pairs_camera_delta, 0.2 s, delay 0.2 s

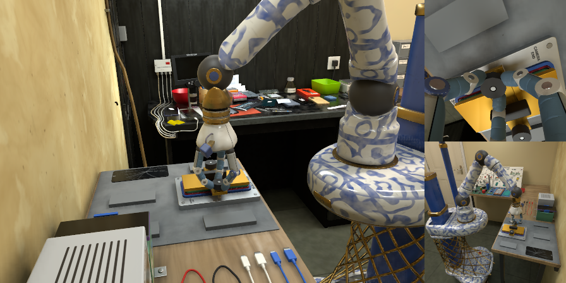R 13 95 767, 3 94 35, -71 -23 66, 23, tips 0 -21 146, 15 7 145, -15 15 147. Base. Camera 418, -3 -93 -36

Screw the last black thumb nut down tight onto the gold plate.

position x=+2 y=-1 z=+0 rotation rx=+0.1 ry=+4.1 rz=+1.6 grip=-15 thumb thumb_x=+1 thumb_y=+25 thumb_z=-13 index index_x=-29 index_y=+0 index_z=-16 middle middle_x=+18 middle_y=-35 middle_z=-21
